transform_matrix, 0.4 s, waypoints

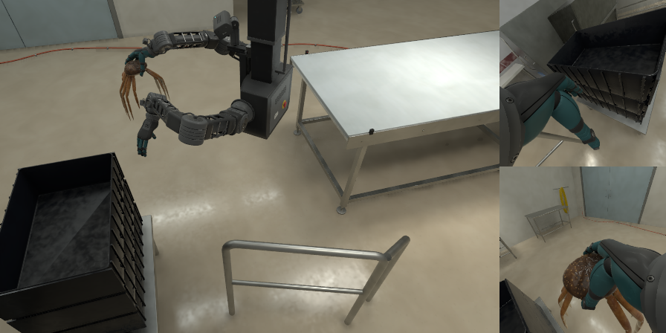R 608 235 1357, 26 59 -77, 91 -41 0, 96, tips -8 5 121, 26 112 120, 1 127 118, -15 115 118. L 396 476 1131, 10 -4 -99, 6 -100 4, 96, tips 15 12 123, 21 -106 124, 4 -106 125, -13 -107 122. Base. Camera -553 1307 2171, 30 -63 -71, -90 -44 0
right matrix: 0.320 0.910 0.264 0.608 0.696 -0.415 0.586 0.235 0.643 -0.004 -0.766 1.357; gripper: 0.096; thumb: -0.008 0.005 0.121; index: 0.026 0.112 0.120; middle: 0.001 0.127 0.118; ring: -0.015 0.115 0.118
left matrix: 0.994 0.061 0.095 0.396 0.065 -0.997 -0.036 0.476 0.093 0.042 -0.995 1.131; gripper: 0.096; thumb: 0.015 0.012 0.123; index: 0.021 -0.106 0.124; middle: 0.004 -0.106 0.125; ring: -0.013 -0.107 0.122
base: 0.000 0.000 0.000

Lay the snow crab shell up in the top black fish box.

right matrix: 0.318 0.910 0.266 0.609 0.698 -0.414 0.583 0.235 0.641 0.001 -0.767 1.360; gripper: 0.084; thumb: -0.003 0.043 0.119; index: 0.021 0.103 0.122; middle: 0.004 0.110 0.124; ring: -0.012 0.102 0.123
left matrix: 0.994 0.061 0.095 0.397 0.065 -0.997 -0.035 0.476 0.093 0.041 -0.995 1.131
base: 0.064 0.055 0.195
